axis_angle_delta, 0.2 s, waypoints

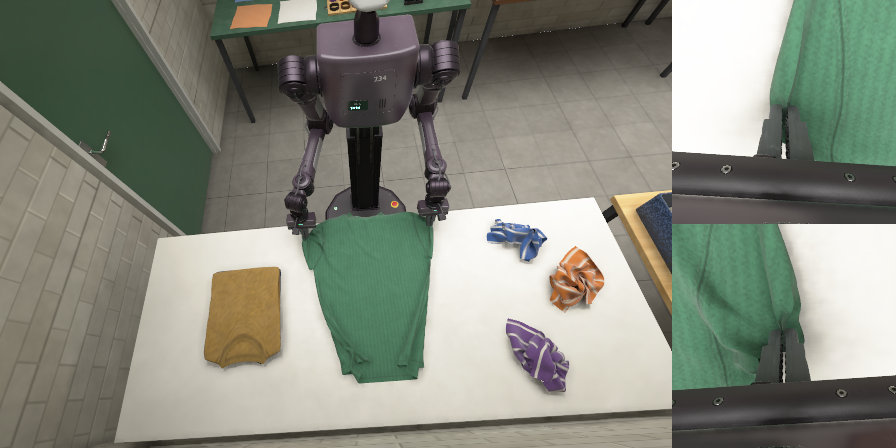R 366 -276 827, 18 0 -98, 0 -100 0, 3. L 343 237 827, 17 1 -98, 1 -100 -1, 4. Base. Camera 925 -62 2014, -45 -6 -89, 3 100 -9

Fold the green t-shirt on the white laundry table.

right position: 0.0 0.0 0.0; rotation: 0.15 0.65 -0.74 0.1; gripper: 0.2
left position: 0.0 -0.4 2.0; rotation: 0.62 -0.77 -0.13 2.0; gripper: 0.2
base: 0.0 0.0 0.0
